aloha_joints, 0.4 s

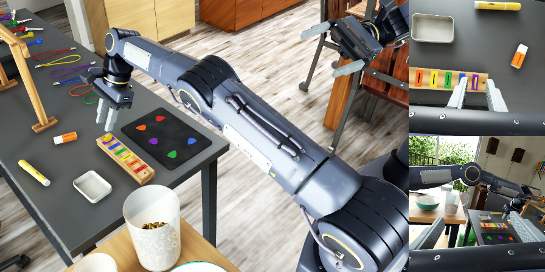R joints 9 3 -10 134 73 74 20, 343 -95 299, 28 96 -7, 91 -24 33, 110. L joints -4 75 -5 22 142 -80 98, 720 274 91, 10 37 -92, 99 0 11, 30. Torso joints 537. Camera -7 592 691, 55 -51 -66, -69 -72 -1
[-0.063, 1.301, -0.084, 0.390, 2.477, -1.401, 1.718, 0.27, 0.161, 0.051, -0.169, 2.340, 1.280, 1.297, 0.341, 1.00, 0.537]

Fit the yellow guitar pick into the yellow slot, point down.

[-0.036, 1.423, -0.068, 0.251, 2.470, -1.434, 1.681, 0.13, 0.161, 0.052, -0.169, 2.340, 1.280, 1.297, 0.341, 1.00, 0.537]
